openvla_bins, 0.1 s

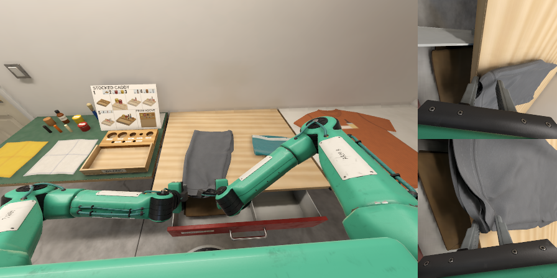R 42 237 667, -13 15 98, -6 -99 15, 29. L -116 245 655, 18 13 98, -5 -99 14, 33. Base. Camera 819, 0 -70 -71

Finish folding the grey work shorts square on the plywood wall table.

128 128 128 128 128 128 60 128 128 129 128 128 128 65 128 128 128
